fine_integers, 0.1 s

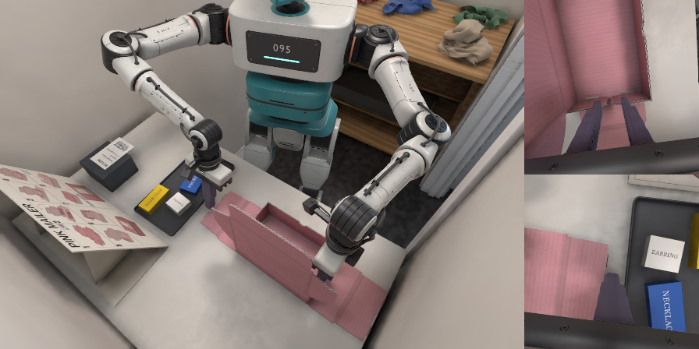R 477 -123 14, 17 -7 -98, -33 -94 1, 0. L 592 242 73, -2 -3 -100, -94 34 0, 34. Base. Camera 881 198 800, -56 -21 -80, -31 95 -3
47693,-12324,1398,30476,-5119,2713,0,59234,24249,7346,17847,-25440,275,3441,0,0,0

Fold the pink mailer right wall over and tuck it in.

48184,-11376,1198,30562,-5118,2694,12,59602,24285,5242,17873,-25473,448,3369,10,16,4
